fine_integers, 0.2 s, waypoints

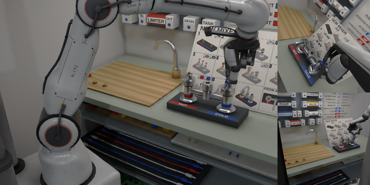R 605 -201 144, 0 0 -100, 77 64 0, 6, tips 24 46 154, 25 85 156, 9 62 92, -14 59 82, -30 58 74. Base. Camera -274 -738 587, 59 68 -43, 74 -67 -4
60494,-20076,14393,-13362,-28388,47,597,2437,4626,15400,2547,8466,15626,947,6241,9172,-1439,5932,8210,-3049,5845,7437,0,0,0

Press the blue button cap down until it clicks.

60465,-20052,14654,-13360,-28390,34,1108,2437,4222,15399,2496,8969,15629,946,6235,9421,-1456,5905,8357,-3015,5743,7577,-1,0,0
